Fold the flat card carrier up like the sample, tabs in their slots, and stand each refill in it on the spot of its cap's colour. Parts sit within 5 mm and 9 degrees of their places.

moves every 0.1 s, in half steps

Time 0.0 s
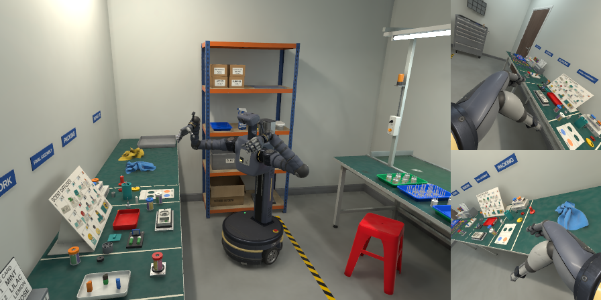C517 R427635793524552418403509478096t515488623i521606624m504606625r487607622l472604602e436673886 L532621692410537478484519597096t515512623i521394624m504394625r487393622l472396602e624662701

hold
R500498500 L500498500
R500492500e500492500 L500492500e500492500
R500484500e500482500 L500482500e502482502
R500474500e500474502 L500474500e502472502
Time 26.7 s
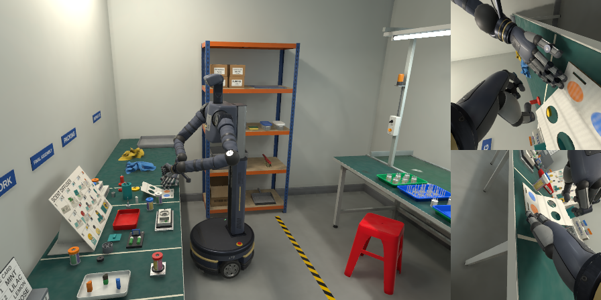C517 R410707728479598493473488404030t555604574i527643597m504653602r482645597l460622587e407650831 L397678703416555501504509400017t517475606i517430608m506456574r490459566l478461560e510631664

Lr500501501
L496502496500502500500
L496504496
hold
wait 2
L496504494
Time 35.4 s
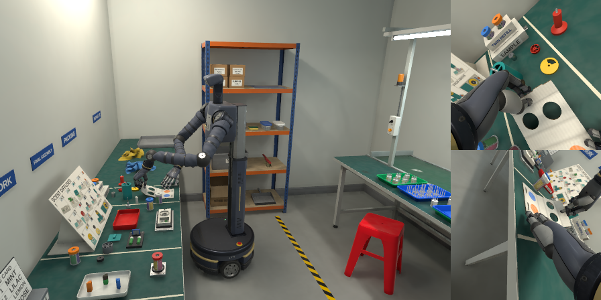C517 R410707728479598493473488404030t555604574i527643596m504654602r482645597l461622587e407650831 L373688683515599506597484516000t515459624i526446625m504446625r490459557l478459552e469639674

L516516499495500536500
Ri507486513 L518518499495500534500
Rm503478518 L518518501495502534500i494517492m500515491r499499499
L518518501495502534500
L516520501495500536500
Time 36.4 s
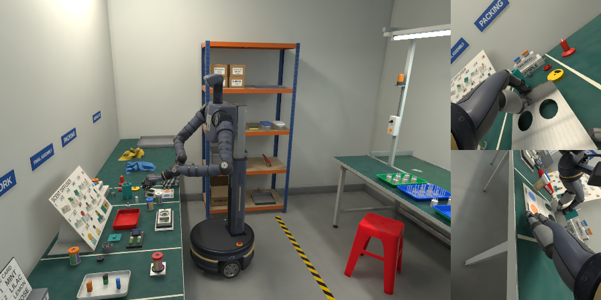C517 R410707728479598493473488404030t555604574i527643597m504653602r482645597l461622587e407650831 L378690684448586496584552514000t516458624i526446625m509446625r490457556l478458551e502654682

Rm503479518 L514522501495500534500
L514522501495500536500
L512524501495500536500
L512524501494500533500
L510522501494500527500t503472486i493518492
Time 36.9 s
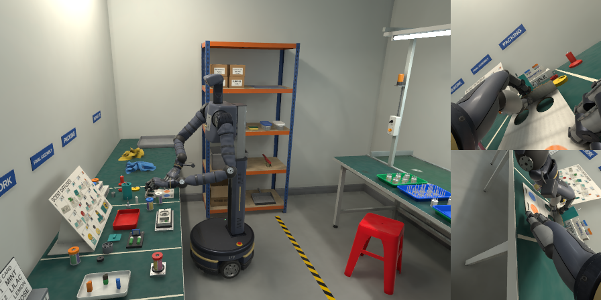C517 R410707728479598493473488404030t555604574i527644597m504653602r482645597l460622587e407650831 L380693684423563492562578510000t516458624i526446625m509446625r490457556l478458551e508667703

L508510501497500518500
L508490501498500504500
Rm503479519 L512468503500500496500
L520450503
L530446504t504470485
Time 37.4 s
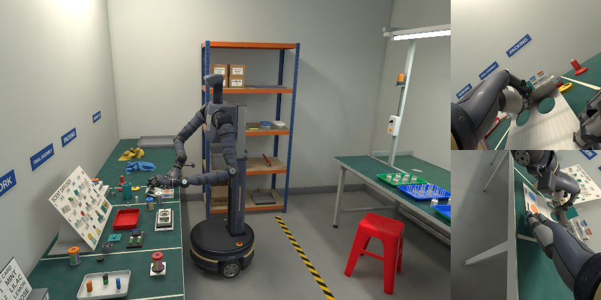C517 R410707728479598493473488404030t555604574i527643597m504654602r482645597l460622586e407650832 L383685684419557490557582509000t517460624i528448625m509447624r490457556l478458551e513667705

Rm503480518 L543452507500500506500
Rm503479518l500501499 L549466508499500514500
L549490508497500516500
Rl499501498 L540512505497500516500
Rm503480517l499502497 L526530504499502512500i491517491
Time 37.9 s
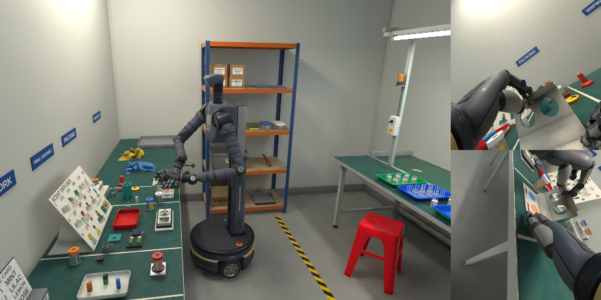C517 R410707728479598493473488404030t555604574i527643597m504653602r482645597l460623586e407650831 L396676686412547489546588508000t517460624i528448625m509448624r490457556l478458551e524666711

L512538503499502508500
Rl500502498 L506542502500500502500
L506540500500498498500
Rl500501498 L506536500t504471485i495516493
L504528498502500494500
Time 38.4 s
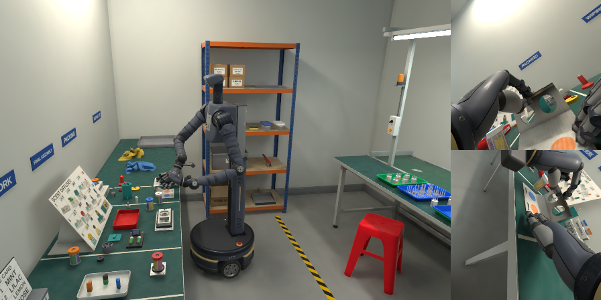C517 R410707728479598493473488404030t555604574i527644597m504654602r482645597l460624584e407650831 L398680687409540489540592506000t515459624i524446626m509445625r490457556l478458551e523667715

Rl500499500
Rl500499501
hold
hold
L492508495503500488500t503482492i499510496m497509496
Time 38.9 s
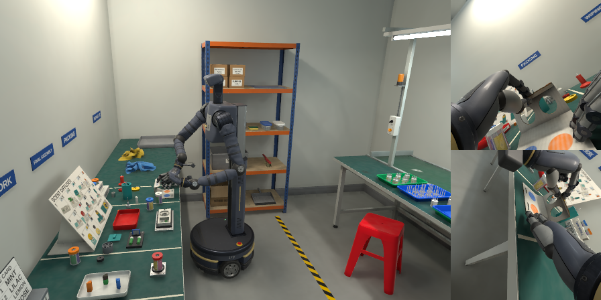C517 R410707728479598493473488404030t555604574i527644597m504653602r482645597l460623585e407650831 L398680687409541489540591506000t514458624i521446626m509445625r490457556l478458551e524667715

L483500493504500478500t500497499i500502499m499502499
Ri507485513 L477490492506500469500t500501500i500499500m501499500
Rm504479517 L475484492505498464500t500502500i499498500m501497500
L471486490507498461500t500503500i499497500m501496500
L467492490507500461500t500506500i500494500m500494500r500501501l500501501
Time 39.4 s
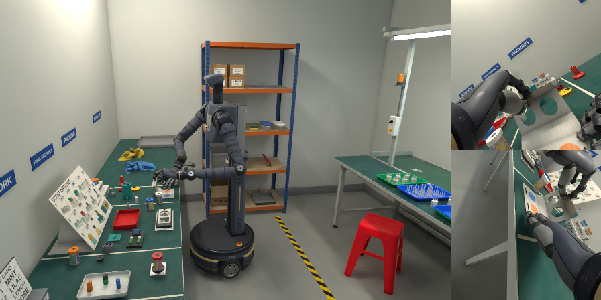C517 R410707728479598493473488404029t555604574i527643597m504653602r482645597l460623585e407650831 L393677686424565492564576510004t514461624i521443626m509442625r490457556l478458551e523661699

L467498490507500463500t501515500i501487500m500488500r500501502l500500503
Ri507486513 L467498490505500466500t501516500i501490499m500487500r500502506l500501504
Rm503479517 L476484496504500470500i501490499m498491500r500501504l501503504
L484474501504500472500i501495500r500503504l501502505
Rm503479518 L479486508506500469500m498499500r500502503
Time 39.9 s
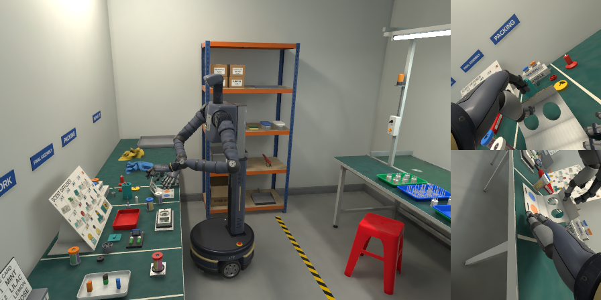C517 R410707728479598493473488404030t555604574i527643597m504653602r482645597l460623585e407650831 L387674686447585495584553513035t515478624i523429625m507428625r490460561l478461556e511649677

L467502510503498466500r500501503
L467508508502498470500i501500500l501500502
L473508508502500476500r500500502
Ri507486512m504480518 L484506503503500486500r500499502
hold
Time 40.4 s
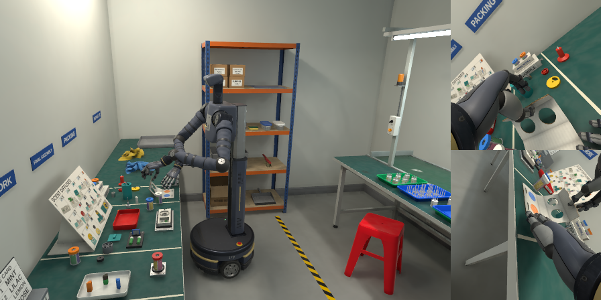C517 R410707728479598493473488404030t555604574i527644597m504653602r482645597l460623585e407650831 L381674690469595497594531515036t515479624i524428625m507428625r490461565l479461560e496645673

hold
hold
Li500499500
Ri507486513 Lt500504501i500495501m500498500r500500501
Rm503479518 Lt500514502i499486502m499489502r500501514l500501504
Lt500525501i498475501m499479502r498489539l500499525
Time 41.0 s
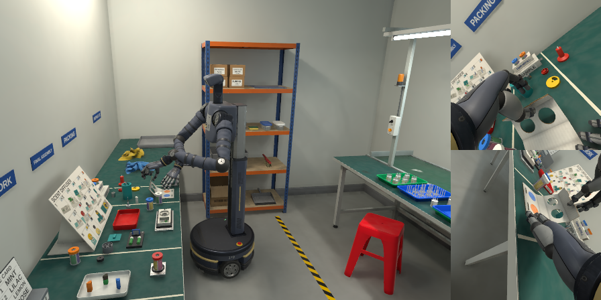C517 R410707728479598493473488404030t555604574i527644597m504654602r482645597l460623585e407650831 L381674690469595497594531515045t515484625i524422627m506425626r490461569l479462561e496645673

Lt500528498i497475498m498472500r495456553l497476545
Lt500520497m498476498r496433539l492442539
Li499492497r499450516l493438516
Lr502473500
Lm500499500r502491498l500484494
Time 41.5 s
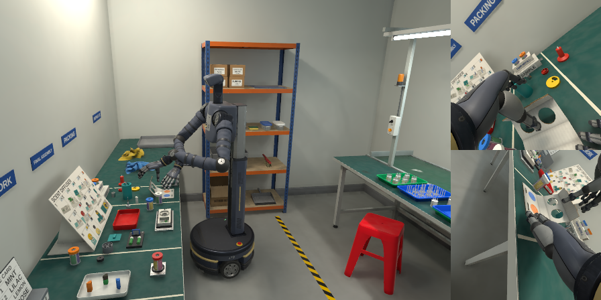C517 R410707728479598493473488404030t555604574i527644597m504653602r482645597l460623585e407650831 L381674690469595497594531515096t515512623i521400626m504394625r487399623l472401605e496645673

Rm503479517 Lt501504499i500493498m500497500r500492498l499506503
Lt501513495i500493498m500497500l497512505
Lt502518492i500493498l497512505
Ll498513504
Lr500499500l498513503
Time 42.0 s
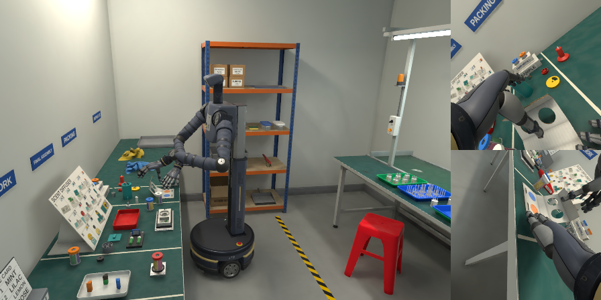C517 R410707728479598493473488404030t555604574i527644597m504653602r482645597l460623585e407650831 L381674690469595497594531515096t517523619i521393624m504391625r487391621l469412609e496645673

Rm503479518 Lt500507496l499513502
Ll500513501
Ll501512500
Ll502512500
Ll503511499
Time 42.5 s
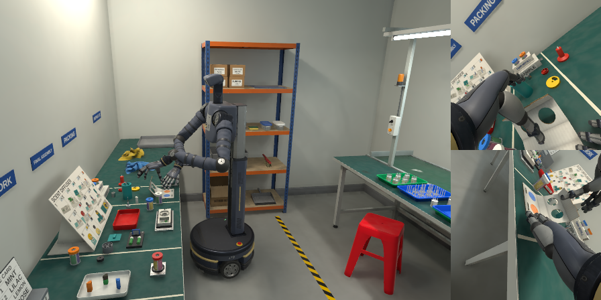C517 R410707728479598493473488404030t555604574i527644597m504653602r482645597l460623585e407650831 L381674690469595497594531515096t517530615i521393624m504391625r487390621l469433611e496645673

Ll504510498
Ll503507498
Ll502505498
L496506494l502503499
L494518496501500492500l501502499
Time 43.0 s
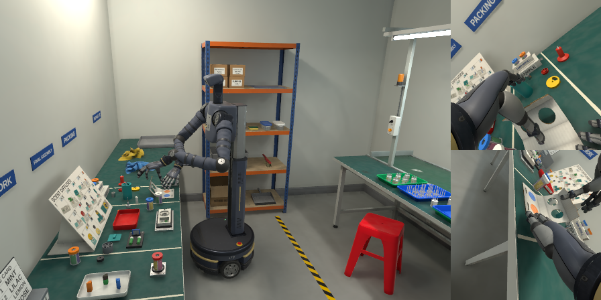C517 R410707728479598493473488404030t555604574i527644597m504653602r482645597l460623585e407650831 L381675690469595497594531515096t517530615i521393624m504391625r487390621l473444609e496645673

L490534499503500482500
L486548503500500476500
L485558509496498474500e453508514
Rm503479519 L491558519490498477500
Ri507485513 L502546522485498483500
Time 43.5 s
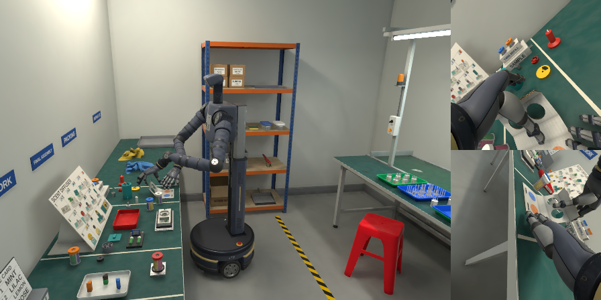C517 R410707728479598493473488404030t555604574i527644597m504653602r482645597l460623585e407650831 L380687693489599493598512516096t517530615i521393624m504391625r487390621l473446608e486648676

L525514518489498489500
Rm503479518 L549484510
Rm503480518 L565476505502500498500
L571484507
L571498509l501501500
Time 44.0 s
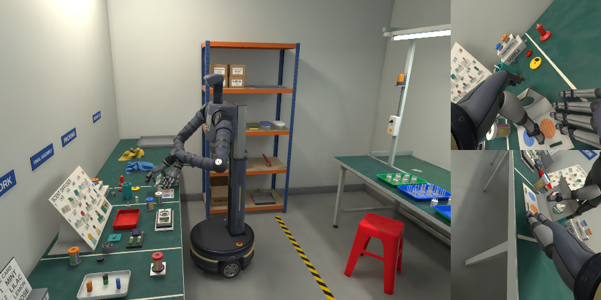C517 R410707728479598493473488404030t555604574i527643597m504653602r482645597l460623585e407650831 L394684697494599489598508516096t517530615i521393624m504391625r487390621l473445608e495646673

Rm504481517 L571512509l501502500
Ri507486513 L565528507l502503500
L556540504l502504499
L538542503l502504498
Rm504481517 L520536501l500501499
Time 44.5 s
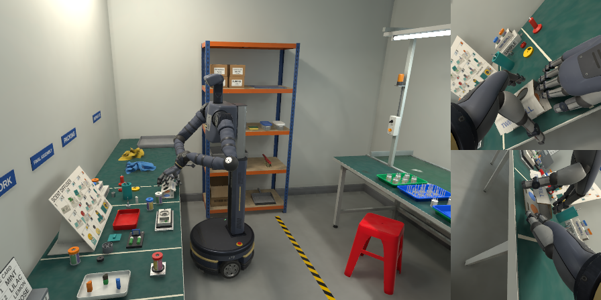C517 R410707728479598493473488404030t555604574i527644597m504654602r482645597l460623585e407650831 L411690699494599488598508516096t517530615i521393624m504391625r487390621l474448608e509643672

Rm504481516 L508524497l499499500
L500514496l497496501
Ll497495501
Rm503479517 Ll497494502
Ll499494502
